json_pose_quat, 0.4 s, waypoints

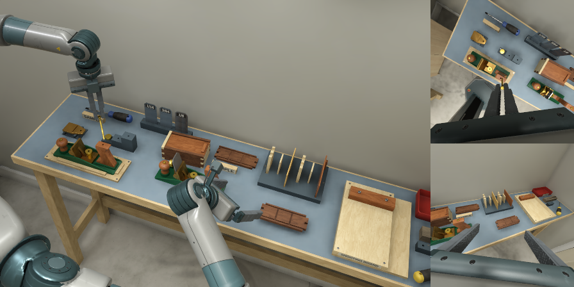R 565 -415 237, 73 -15 -67, -21 -98 0, 128. L 555 129 254, 0 0 -100, 82 -57 0, 10. Base. Camera -80 -747 1200, 58 38 -72, 59 -81 4
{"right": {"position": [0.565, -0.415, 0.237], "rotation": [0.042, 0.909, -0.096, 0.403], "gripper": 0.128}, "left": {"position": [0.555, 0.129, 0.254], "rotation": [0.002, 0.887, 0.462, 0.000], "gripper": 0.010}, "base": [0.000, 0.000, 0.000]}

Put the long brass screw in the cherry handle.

{"right": {"position": [0.565, -0.415, 0.236]}, "left": {"position": [0.545, 0.130, 0.190], "rotation": [0.001, 0.862, 0.508, 0.000], "gripper": 0.000}}
